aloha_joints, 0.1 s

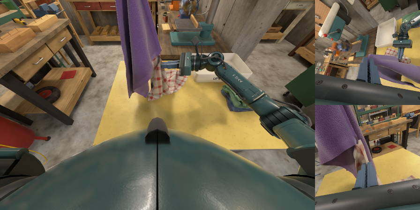R joints 48 35 -47 89 -64 48 -60, 540 -31 1028, 20 96 -20, 98 -20 0, 2. L joints 119 45 -72 98 -79 64 -46, 497 89 1369, 61 -63 -48, -62 -1 -79, 3. Torso joints 406. Base. Head 0 54. Camera 102 0 1323, 58 0 -81, 0 -100 0
[2.070, 0.791, -1.254, 1.709, -1.376, 1.119, -0.797, 0.03, 0.838, 0.609, -0.814, 1.554, -1.110, 0.837, -1.053, 0.02, 0.406, 0.000, 0.000, 0.000, -0.001, 0.948]

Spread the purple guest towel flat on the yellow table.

[2.069, 0.796, -1.250, 1.711, -1.375, 1.114, -0.795, 0.00, 0.842, 0.613, -0.823, 1.553, -1.120, 0.839, -1.042, 0.00, 0.406, 0.000, 0.000, 0.000, -0.001, 0.947]
